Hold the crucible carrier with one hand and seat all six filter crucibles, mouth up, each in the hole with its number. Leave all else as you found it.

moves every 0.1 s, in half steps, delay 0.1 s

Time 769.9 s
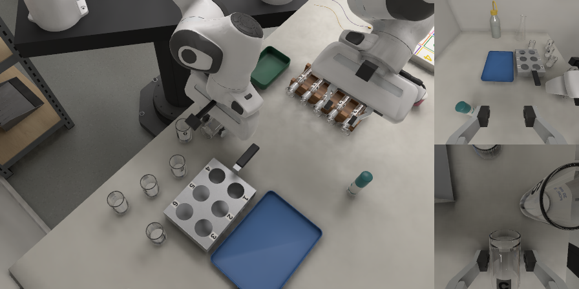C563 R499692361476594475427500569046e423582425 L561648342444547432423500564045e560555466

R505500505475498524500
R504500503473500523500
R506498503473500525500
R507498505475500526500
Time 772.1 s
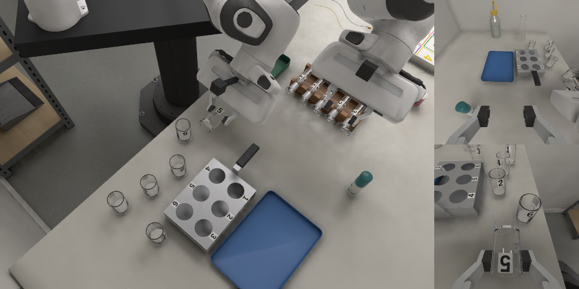C563 R502681362447562443427500568035e437588438 L561648342444547432423500564045e560555466

hold
R500502500
hold
hold
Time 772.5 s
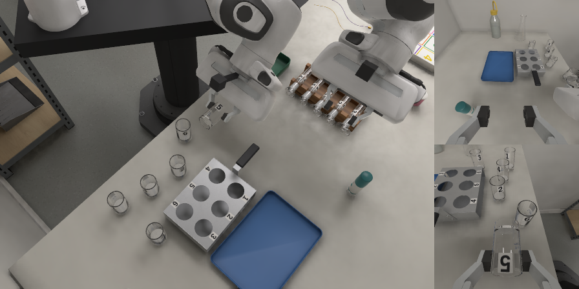C563 R501679362446562443427500569035e436586439 L561648342444547432423500564045e560555466

hold
R500482500
R500464500502500498500
R502466502512500492500
R502484502522498484500
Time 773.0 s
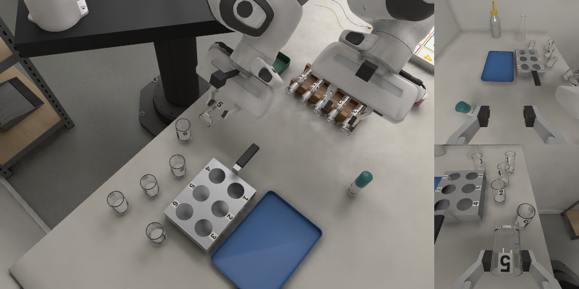C563 R502675362447562443427500568035e435584439 L561648342444547432423500564045e560555465

R502490502527498479500
R503488505529498477500
R505488507529496475500
R505490507529498475500
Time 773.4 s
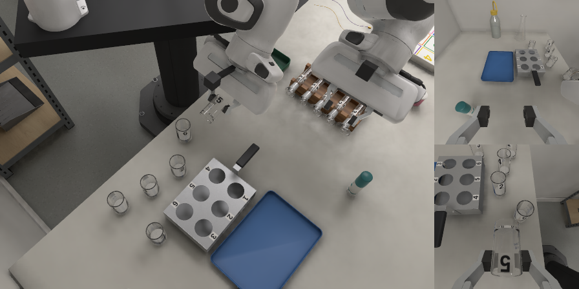C563 R502672363457578455426498567035e429578436 L561648342444547432423500564045e560555466

R506490509529498477500
R508494512529498477500
R507498514529498475500
R508502512529496475500
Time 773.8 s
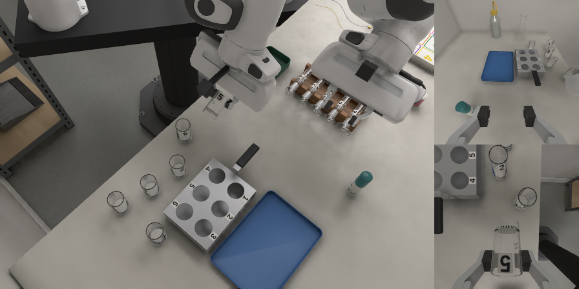C563 R504670366473592472424497564035e422573433 L561648342444547432423500564045e560555466

R508508512531496478500
R506512509531498478500
R505514507529498475500
R505514507529498475500
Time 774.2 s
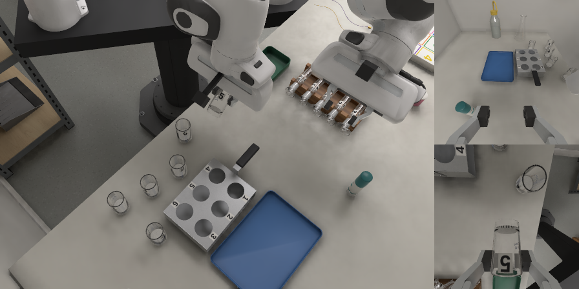C563 R505671368490599493421497562035e416572429 L561648342444547432423500564045e560555466

R505514507529498477500
R503516505529498477500 L500500500
R503514505531498478500
R503514505531498478500
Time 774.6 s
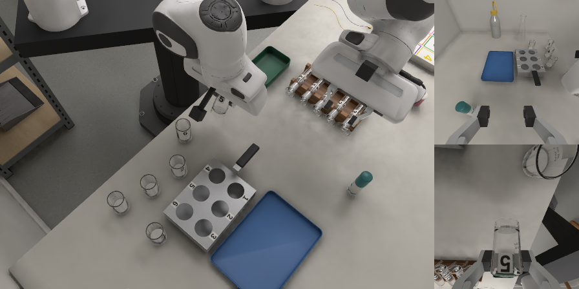C563 R506674370507599513419498559035e411574423 L561648342444547432423500564045e560555466

R504514503529496475500
R501516504529496475500
R500514502531498478500
R502514502529498477500
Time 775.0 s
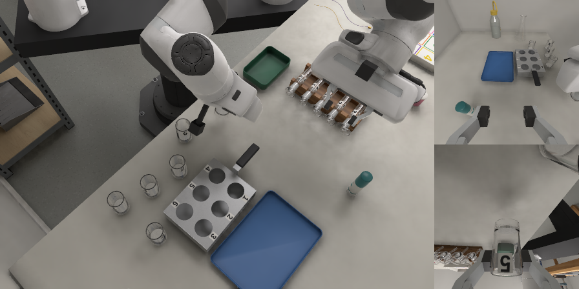C563 R507677371523591534417500556035e406579415 L561648342444547432423500564045e560555466

R502518500524498480500
R502524502517500487500
R500532500509500494500
R500536502
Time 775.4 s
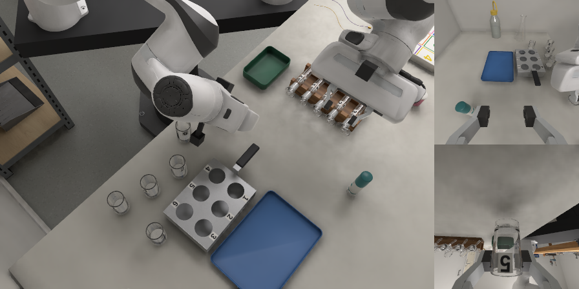C563 R507681371534580550417501555035e402586408 L561648342444547432423500564045e560555466

R500532502
R500522500
hold
R500524502
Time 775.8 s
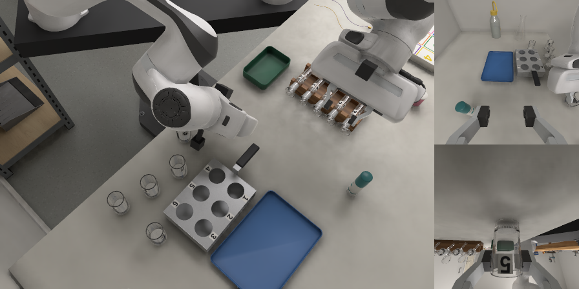C563 R507684371535578551417501555035e403589406 L561648343444547432423500564045e560555466

hold
hold
R499524504500500500515
hold
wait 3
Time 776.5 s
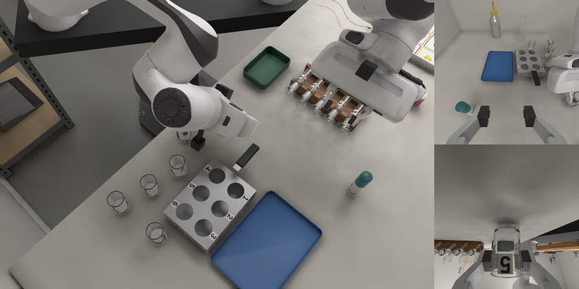C563 R507684371535579551417501555037e403589406 L561648343444547432423500564045e560555466

R502502502
R500488498491500504500
R498482498479500512500
R500472500472500519500
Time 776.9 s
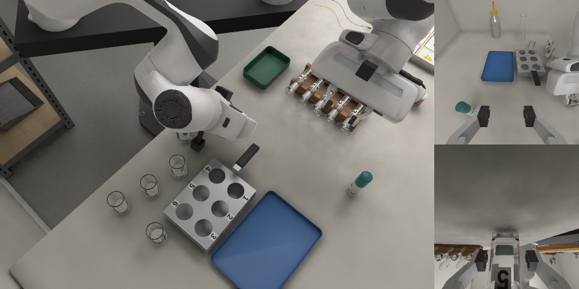C563 R507687371533580549417501555050e403590407 L561648342444547432423500564045e560555466

R498470498469500522500
R497472495467500522500
R498470498467500522500
R498468498467500522500
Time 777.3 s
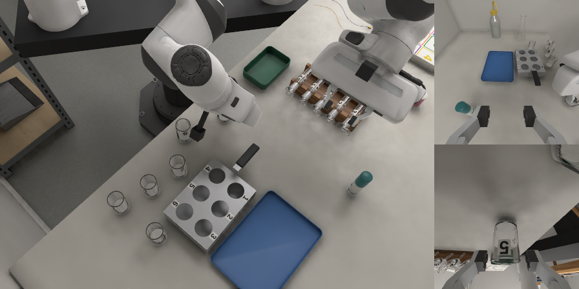C563 R507681370521593530417501555050e408580415 L561648342444547432423500564045e560555465

R499470496467500522500
R498476498474500517500
R500488500488500510500
hold
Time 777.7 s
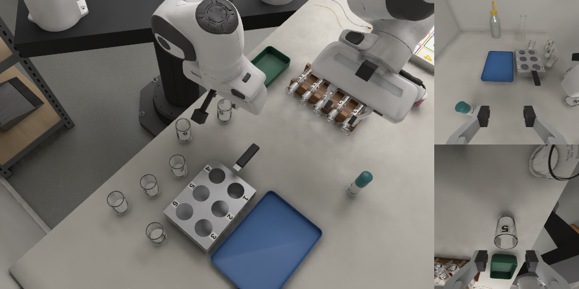C563 R507675370507599509417501555050e412574424 L561648343444547432423500564045e560555465

hold
R500500502
R500510500
R500530498
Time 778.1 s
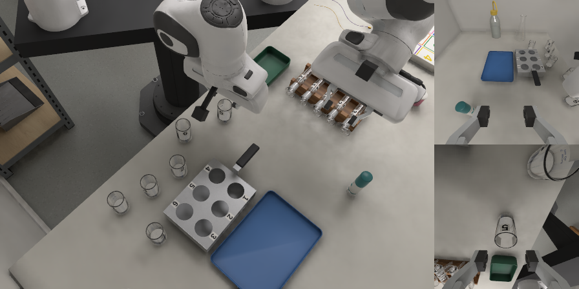C563 R506675370505600507417500555050e412573424 L561648343444547432423500564045e560555466

R500544498
R500546498
R500532498
R500516500
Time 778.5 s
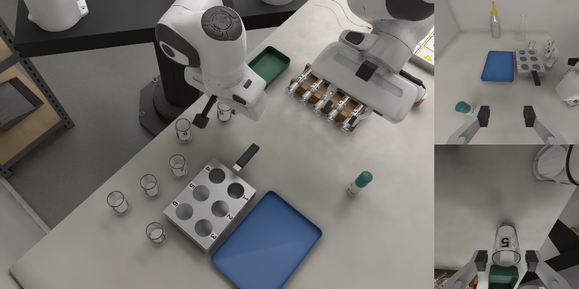C563 R507682369505600508417500555050e414577422 L561648342444547432423500564045e560555466

hold
hold
R500500500500498500477
hold
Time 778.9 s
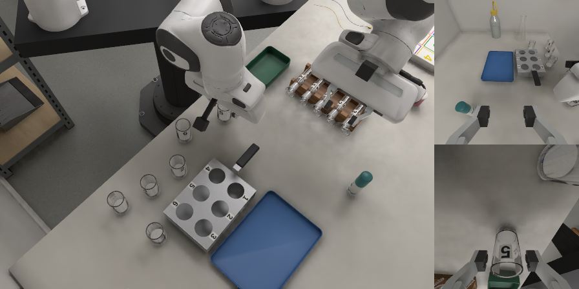C563 R507684369505600507417500555050e415578421 L561648342444547432423500564045e560555466

hold
hold
hold
hold
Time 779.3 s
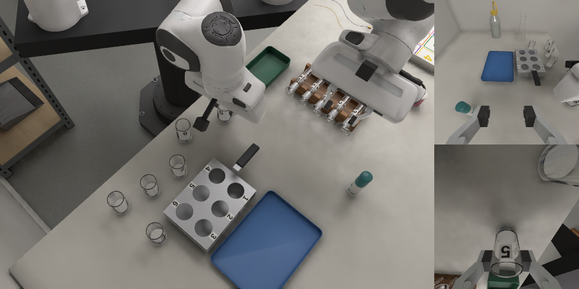C563 R507684369505600508416500555035e415578421 L561648342444547432423500564045e560555466

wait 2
R500476500500504500500 L480512500
R499452496500508500500 L457526500
R496434479500518500500 L433540501
R490438459500528500500 L423548499
R486452438500534500500 L414554500
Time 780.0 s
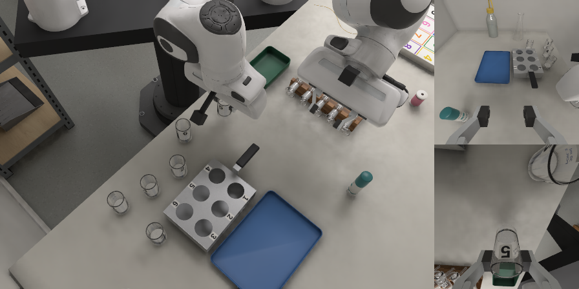C563 R506676368505600507421500561035e413574423 L553653342444547432423500564045e558556463

R482470425500534500500 L414552499
R481488421500534500500 L419554498
R481496419500534500500 L421554499
R483500419500534500500 L436548494
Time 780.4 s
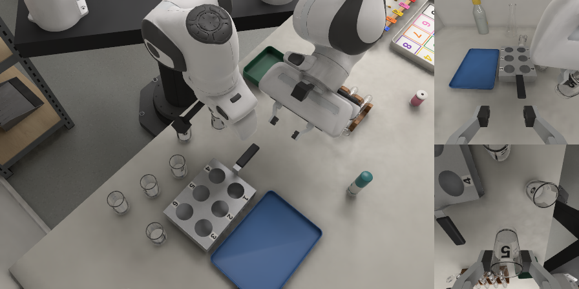C563 R502668352507600506439500580035e412576421 L534665342444547432423500564045e554560457

R481500419498534500500 L457538490
R481500419498534500500 L479522494
R481500419498534500500
R482504417498534500500
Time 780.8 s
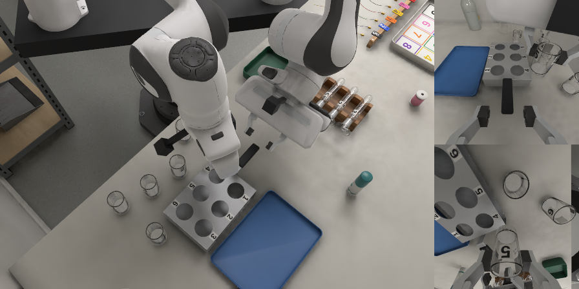C563 R498668334508600504463500593035e413584415 L524673341444547432423500564045e551565451

R483506421498534500500
R486516438500526500500
R492522460500518500500
R496518479
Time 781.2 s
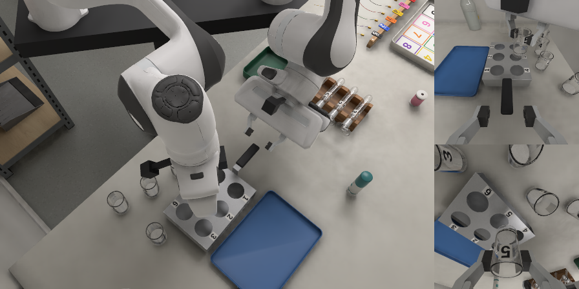C563 R494670318509600502487499599035e416597409 L524673341444547432423500564045e551565451

hold
R500498500498500500500
hold
hold
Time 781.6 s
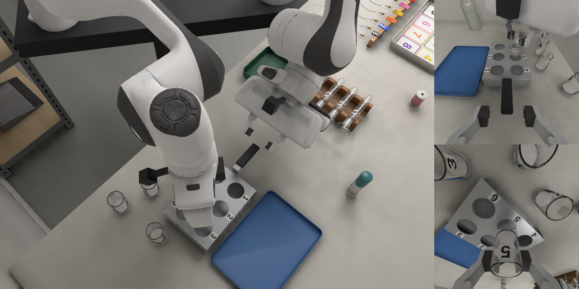C563 R494672315509600501491500600035e416601408 L524673341444547432423500564045e551565451

L492514490500500500497
L485528483
L481536480
R500500500 L485530483
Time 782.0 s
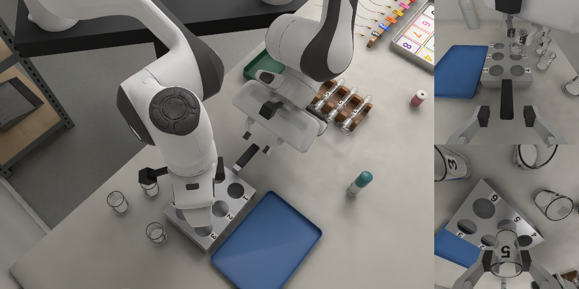C563 R494672315509600501491500600035e416600408 L522676339443547432423500564045e551567448

L490520488
hold
hold
L500500502500500500460
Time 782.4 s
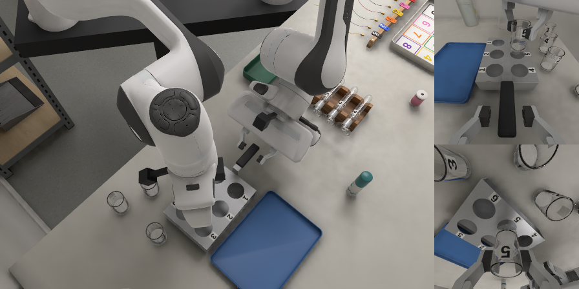C563 R494672315509600501491500600035e416601408 L520680336444547432423500564042e550571444

L500500502500500500460
L500500500500500500479
hold
hold
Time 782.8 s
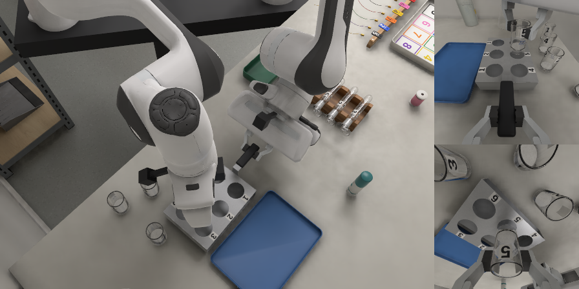C563 R494672315509600501491500600035e416601408 L520680336444547432423500564020e550571444

hold
R498508500
R498516502
R498518502
R500514500
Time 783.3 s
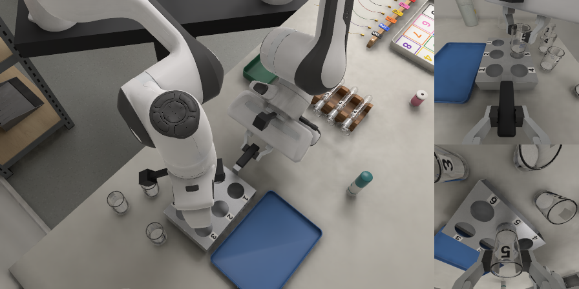C563 R493674315509600501491500600035e416601408 L520680336444547432423500564020e550571444

R500516498
R500524500
R500528502
R498528500
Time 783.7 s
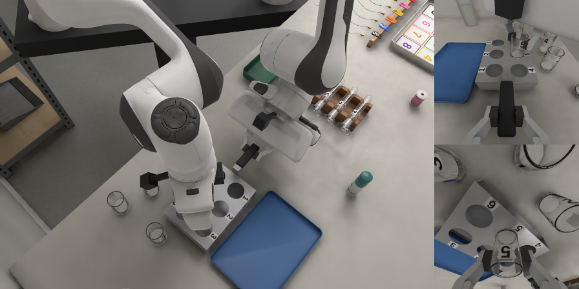C563 R493679315509600501491500600035e416602408 L520680336444547432423500564020e550571444

R498522500
R500518500
hold
R500504500
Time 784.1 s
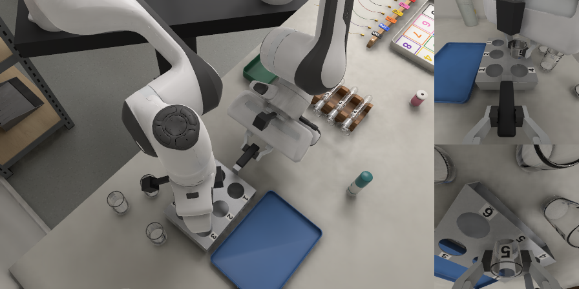C563 R493683315509600501491500600035e417604407 L520680336444547432423500564020e550571444

hold
hold
R500502500500500500515
hold
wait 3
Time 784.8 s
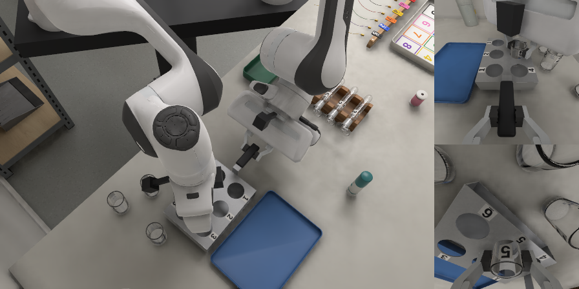C563 R493683315509600501491500600048e417605407 L520680336444547432423500564020e550571444

hold
R500488500
R500468500
R487452502500500502500
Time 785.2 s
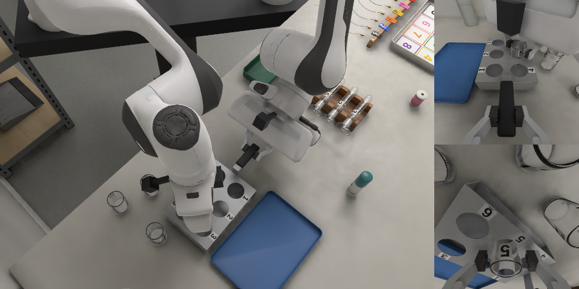C563 R493682315509600501491500600050e417604407 L520680336444547432423500564020e550571444

R464446505499500504500
R440456506499500506500
R423474509500500508500
R414494514500500508500
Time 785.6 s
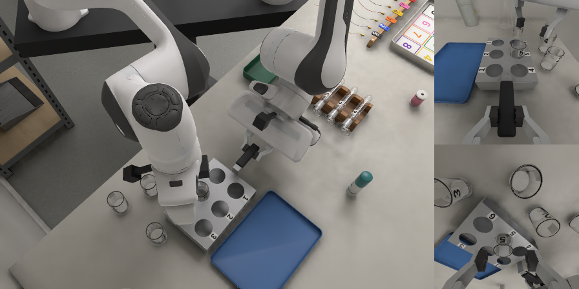C563 R484672316506600500490501600050e412593409 L520680336444547432423500564020e550571444

R412502513501500506500
R425508510501500506500
R450518504e490482508
R476518506 L502500500
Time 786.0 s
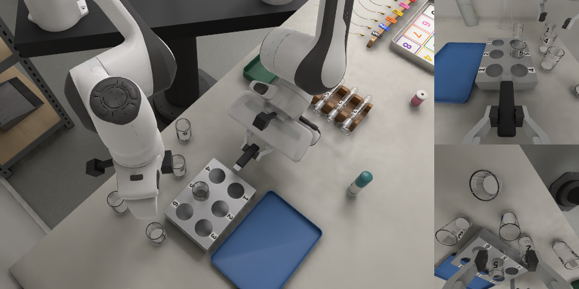C563 R466673319501600500490500600050e404581413 L520680336444547432423500564020e550571444

R493508503500500502500
hold
R502500500 L500500500
hold
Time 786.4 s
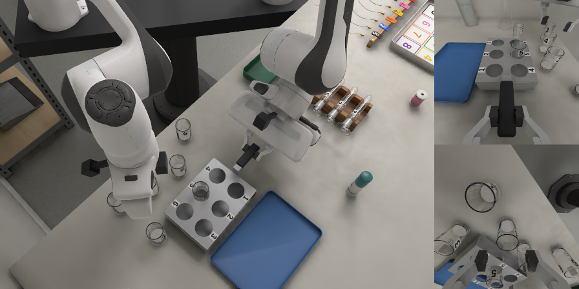C563 R464675319500600500490500600050e404580414 L520680336444547432423500564020e550571444

R500510500
R502528502
R502544502
R502546500
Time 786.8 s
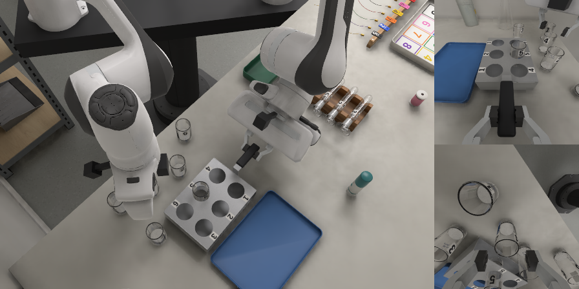C563 R465679320500600500490500600050e405581413 L520680336444547432423500564020e550571444

R500534500
R500514500
hold
hold
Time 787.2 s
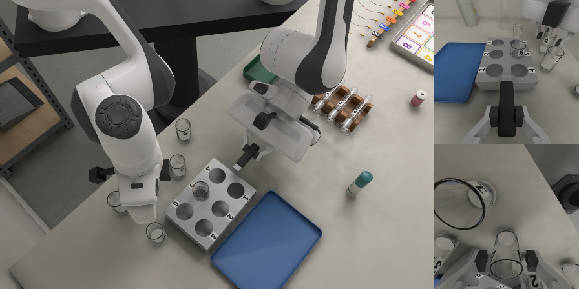C563 R465684320500600500490500600050e406584411 L520680336444547432423500564020e550571444

R500500500500500500477
hold
hold
hold
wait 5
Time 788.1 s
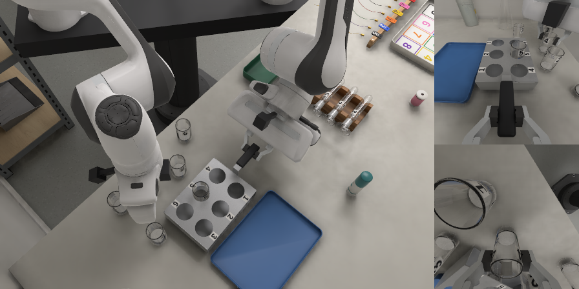C563 R465684320500600500490500600035e406584411 L520680336444547432423500564020e550571444

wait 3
R500478500
R500452500
R504424499
R512416502
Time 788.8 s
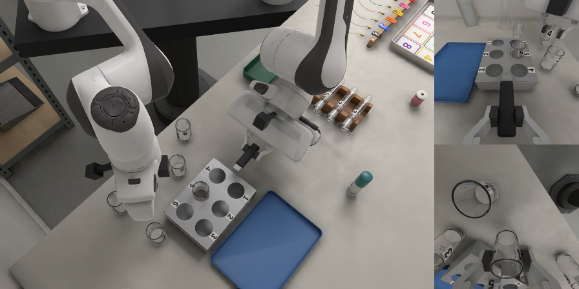C563 R465677320500600499490501600035e405581412 L520680336444547432423500564020e550571444

R533418507
R555430509
R577460513
R587486513
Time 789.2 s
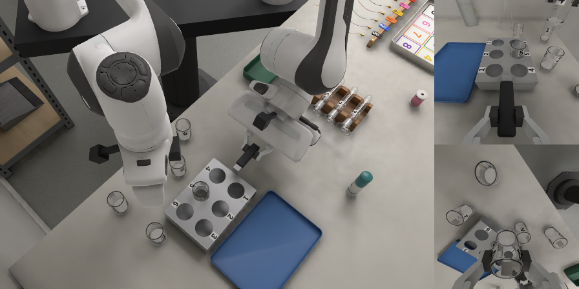C563 R474661321500600500491500600035e406577416 L520680336444547432423500564020e550571444

R595502515
R595506515500500500500
R587524515
R571546512
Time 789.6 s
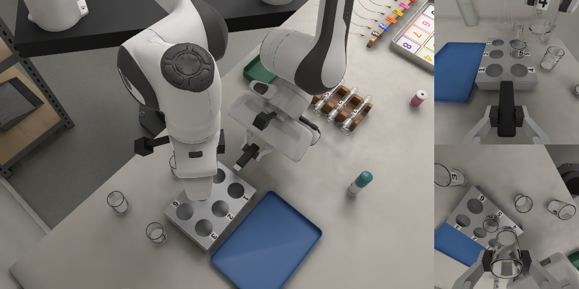C563 R494661324500600500491500600035e415588414 L520680336444547432423500564020e550571444

R542556506
R514550501
R500528498
hold
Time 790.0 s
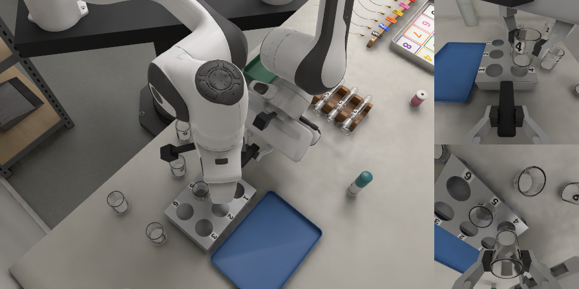C563 R502671326500600500491500600035e422599413 L520680336444547432423500564020e550571444

R500500500
hold
hold
hold
R502508500
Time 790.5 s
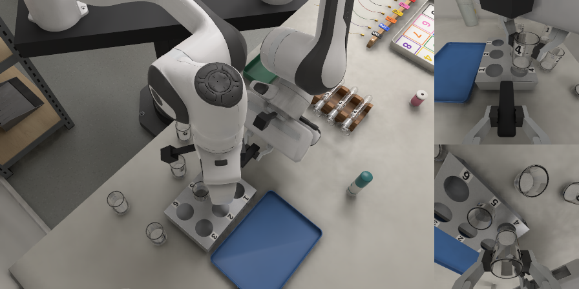C563 R502672326500600500491500600035e422599413 L520680336444547432423500564020e550571444

R502516500
R502518500
R500514500498500500500
R500516500
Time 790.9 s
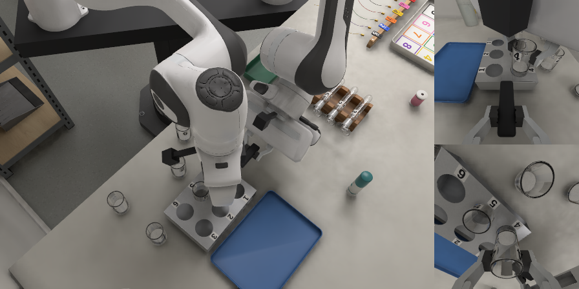C563 R502675325500600500491500600035e422601413 L520680336444547432423500564020e550571444

R500522500
R500528500
R500528500
R500524500
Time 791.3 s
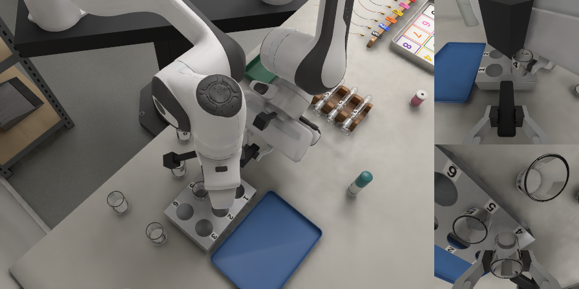C563 R502680326500600499491501600035e422602412 L520680336444547432423500564020e550571444

R500520500
hold
hold
R500502502500500500515
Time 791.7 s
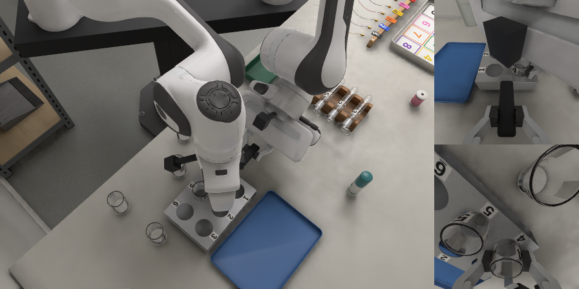C563 R502683325500600499491501600035e423604412 L520680336444547432423500564020e550571444

hold
hold
hold
R500496500
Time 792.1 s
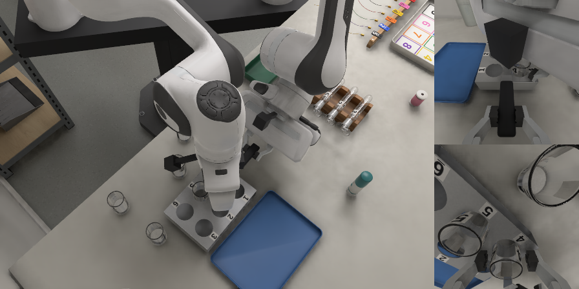C563 R502683326500600499491501600050e423603412 L520680336444547432423500564020e550571444

R500478498
R498458500
R487438502
R472432507
